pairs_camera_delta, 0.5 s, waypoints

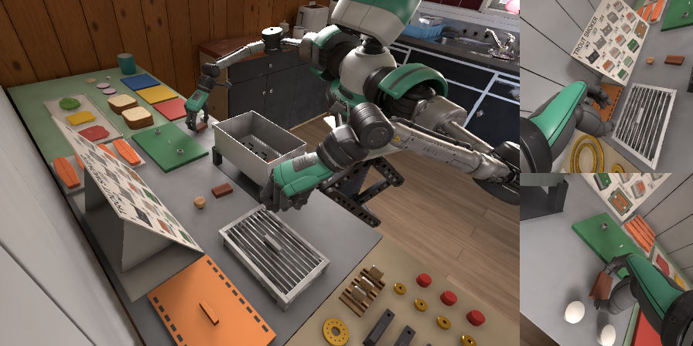R -251 -201 1144, -6 76 65, -54 52 -66, 54, tips 15 11 124, 24 80 125, 7 81 125, -10 40 62, -21 40 56. L 54 63 555, -6 76 65, 100 2 7, 30, tips 15 -24 124, 24 -69 125, 6 -69 125, -10 -40 66, -21 -39 59. Base. Camera 638, 7 -76 -65

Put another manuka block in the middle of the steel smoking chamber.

R: position x=+19 y=-74 z=-78 grip=-15 thumb thumb_x=+2 thumb_y=+31 thumb_z=-6 index index_x=-1 index_y=-16 index_z=-2 middle middle_x=+0 middle_y=-15 middle_z=-3 ring ring_x=+0 ring_y=+1 ring_z=-5 little little_x=+0 little_y=+1 little_z=-3 | L: position x=+1 y=+0 z=+0 rotation rx=-0.2 ry=+0.2 rz=-0.3 index index_x=+0 index_y=+0 index_z=+0 middle middle_x=+0 middle_y=+0 middle_z=+0 ring ring_x=+0 ring_y=+0 ring_z=-1 little little_x=+0 little_y=+0 little_z=-1 | base forward=+0 left=+0 turn_left=-0.1
